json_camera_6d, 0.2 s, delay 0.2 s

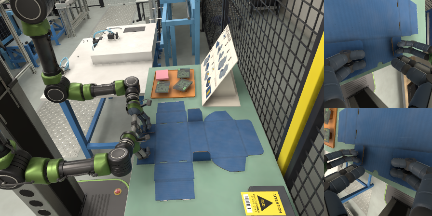R -76 148 1004, 39 14 91, 30 91 -27, 47, tips 0 -33 129, 12 32 131, -12 30 132. L -78 108 1051, 39 92 -2, -30 10 -95, 47, tips 0 33 129, 12 -32 131, -12 -30 132. Base. Camera 788, -10 -76 -64
{"right": {"position": [-0.076, 0.148, 1.004], "rotation": [0.871, -0.379, -0.311, 0.302, 0.915, -0.268], "gripper": 0.047, "thumb": [0.000, -0.033, 0.129], "index": [0.012, 0.032, 0.131], "middle": [-0.012, 0.030, 0.132]}, "left": {"position": [-0.078, 0.108, 1.051], "rotation": [0.871, -0.377, -0.315, -0.299, 0.102, -0.949], "gripper": 0.047, "thumb": [0.000, 0.033, 0.129], "index": [0.012, -0.032, 0.131], "middle": [-0.012, -0.030, 0.132]}, "base": [0.000, 0.000, 0.000]}

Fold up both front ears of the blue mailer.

{"right": {"position": [-0.077, 0.145, 0.965], "rotation": [0.907, -0.330, -0.264, 0.179, 0.866, -0.467], "gripper": 0.049, "thumb": [0.000, -0.034, 0.129], "index": [0.012, 0.032, 0.131], "middle": [-0.012, 0.033, 0.131]}, "left": {"position": [-0.078, 0.070, 1.055], "rotation": [0.906, -0.326, -0.271, -0.171, 0.304, -0.937], "gripper": 0.049, "thumb": [0.000, 0.034, 0.130], "index": [0.012, -0.032, 0.131], "middle": [-0.012, -0.033, 0.131]}, "base": [0.000, 0.000, 0.000]}
